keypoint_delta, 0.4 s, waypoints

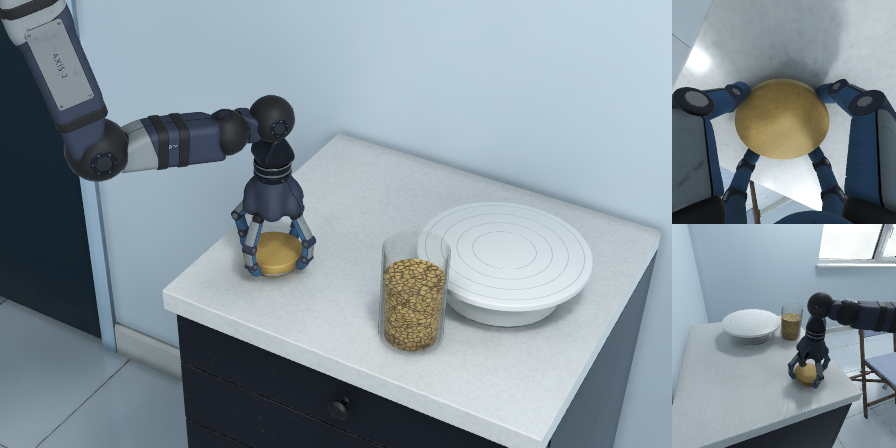R -84 1105 1484, 0 100 0, 85 0 -53, 92, tips 0 -57 146, 54 1 146, 0 51 146, -54 2 146. Base. Camera 1131, 1 58 82, 100 -2 0

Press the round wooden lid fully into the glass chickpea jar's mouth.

R502401459586508515555470530t500538490i447500479m500449478r552496480 B500500500
